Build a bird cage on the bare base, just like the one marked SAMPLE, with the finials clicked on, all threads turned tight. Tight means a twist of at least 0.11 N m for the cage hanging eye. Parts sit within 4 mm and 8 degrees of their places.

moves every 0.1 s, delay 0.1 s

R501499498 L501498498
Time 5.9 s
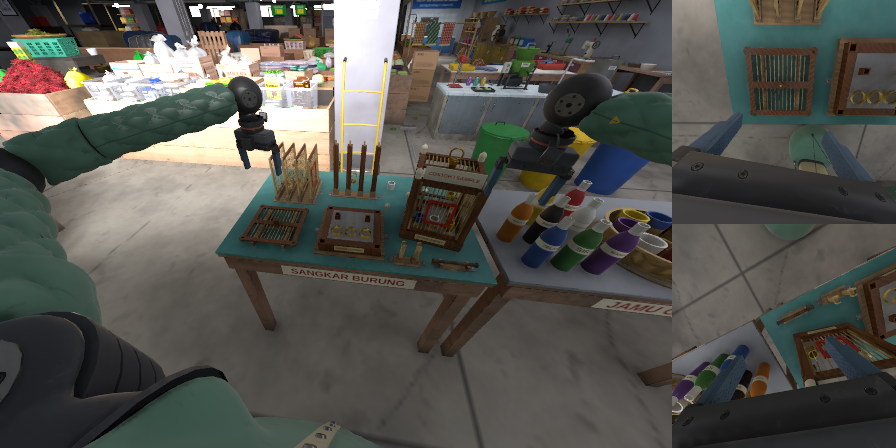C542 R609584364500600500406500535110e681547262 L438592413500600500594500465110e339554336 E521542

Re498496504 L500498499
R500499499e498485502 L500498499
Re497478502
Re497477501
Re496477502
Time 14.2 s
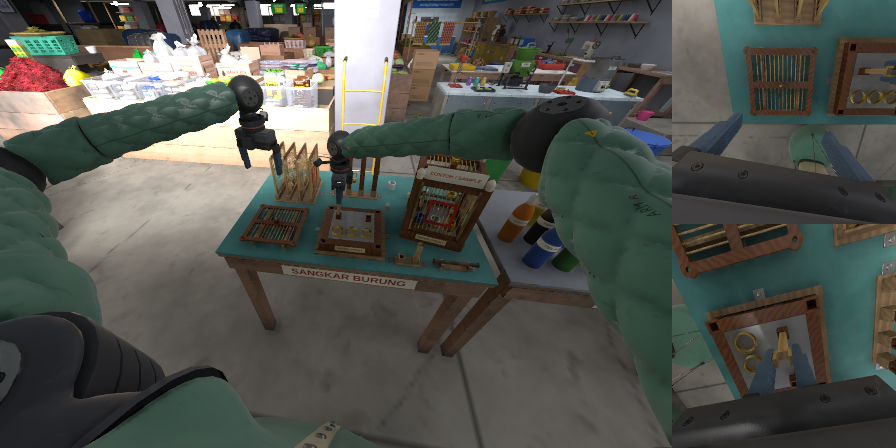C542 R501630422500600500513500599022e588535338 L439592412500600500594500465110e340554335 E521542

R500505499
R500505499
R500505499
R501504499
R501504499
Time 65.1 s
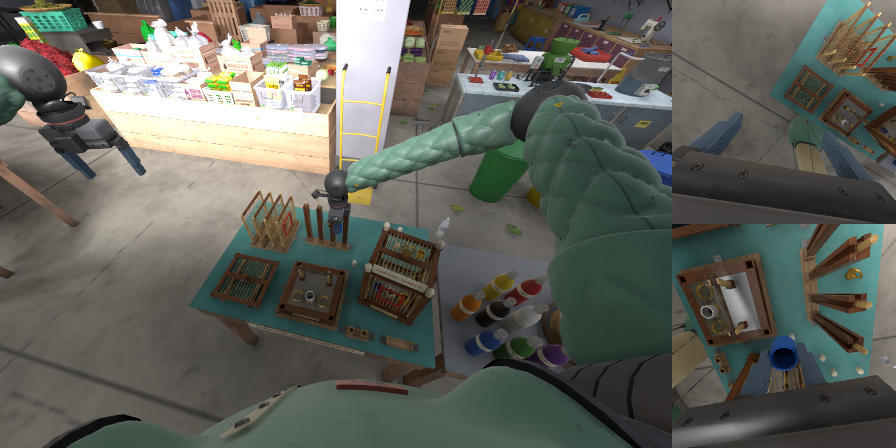C549 R500669388500600500517500599035e607550364 L359589364500600500599500513110e307551249 E493549

R458512458e457516513
R460515456e455516512
R463518458
R465523459
R468529459
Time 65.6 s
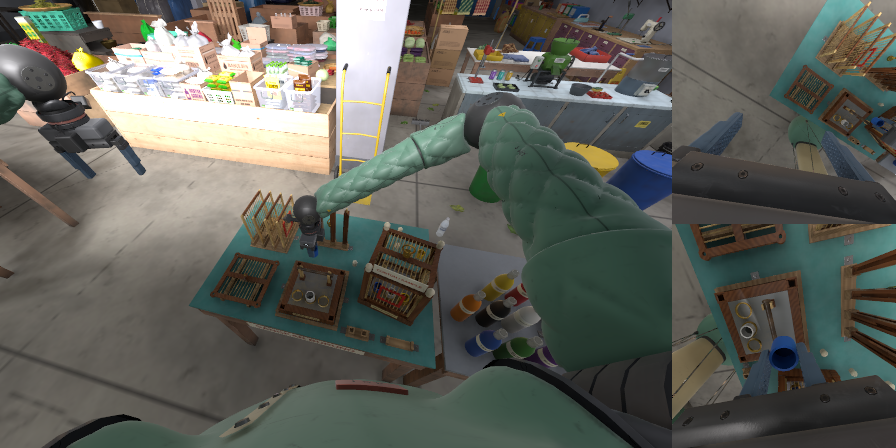C549 R475678363500600500517500599035e587557370 L359589364500600500599500513110e307551249 E493549

R472534462
R477540467e462535500
R481545472e464538497
R486548480e472541494
R491548485e478541492
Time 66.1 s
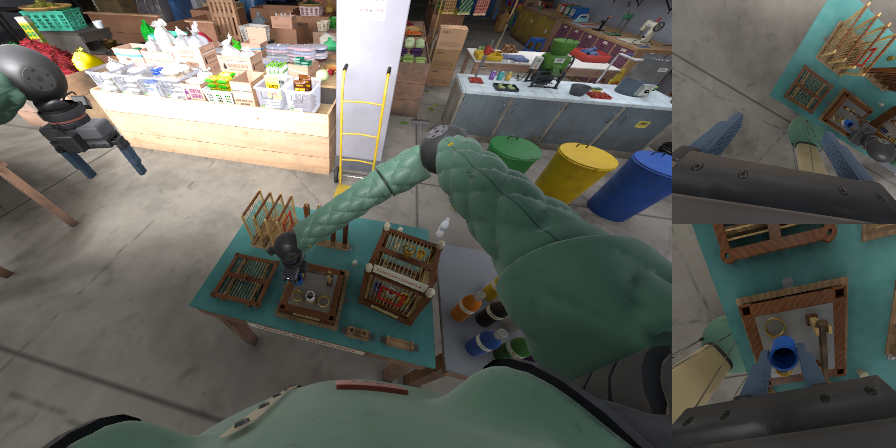C549 R462700346500600500517500599035e567575371 L359589364500600500599500513110e308551249 E493549

R496538491e484531493
R500526496e490521495
R501511499
R501502499
hold
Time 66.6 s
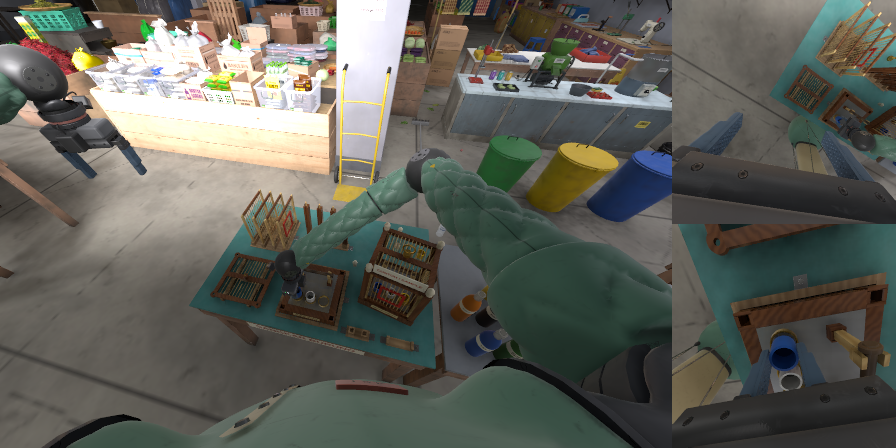C549 R460715343500600500517500599035e561589368 L359589364500600500599500513110e308551249 E493549

hold
hold
hold
R502498500
hold
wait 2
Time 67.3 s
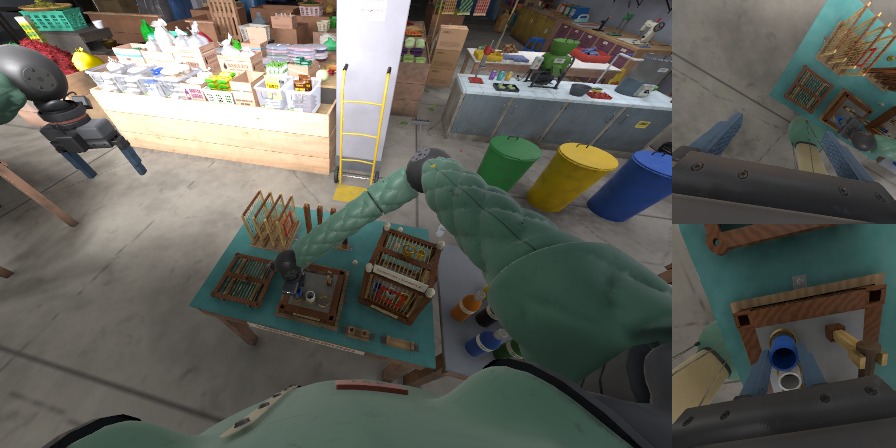C549 R460715343500600500517500599035e561588368 L359589364500600500599500513110e308551250 E493549

R501500499
R501502499
R501504499
R501504499
R501504498
R501504498
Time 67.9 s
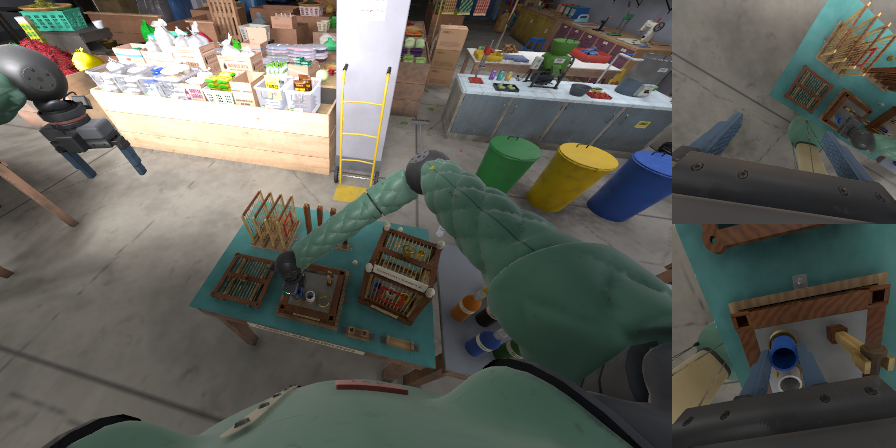C549 R460717343500600500517500599035e561590368 L359589364500600500599500513110e308551250 E493549

R501505499
R502505499
R502504499
R501502499
hold
